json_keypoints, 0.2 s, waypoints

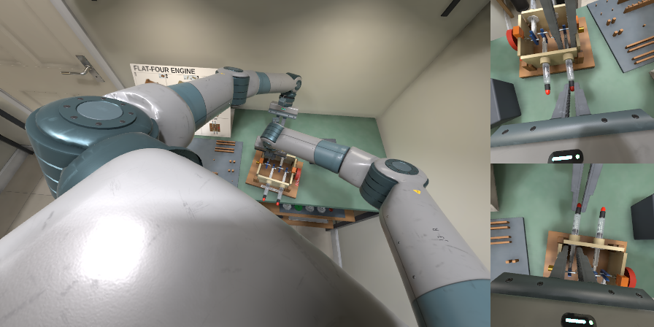R 497 241 75, 24 10 -97, 39 -92 0, 21. L 603 286 67, -47 -20 -86, -39 92 0, 11. Base. Head 42 63. Camera 103 44 832, 34 30 -89, 66 -75 0
{"right": {"points": [468.3, 229.2, 190.5, 488.4, 260.3, 74.5, 504.6, 222.5, 74.5]}, "left": {"points": [659.4, 310.2, 170.5, 597.1, 300.5, 67.2, 609.4, 271.8, 67.2]}, "base": [0.0, 0.0, 0.000], "head": [0.727, 1.096]}

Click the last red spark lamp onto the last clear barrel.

{"right": {"points": [468.6, 229.2, 190.3, 488.8, 260.2, 74.4, 504.9, 222.4, 74.3]}, "left": {"points": [659.6, 310.6, 171.7, 600.8, 296.4, 67.6, 608.8, 277.8, 67.6]}, "base": [0.3, -0.1, 0.000]}
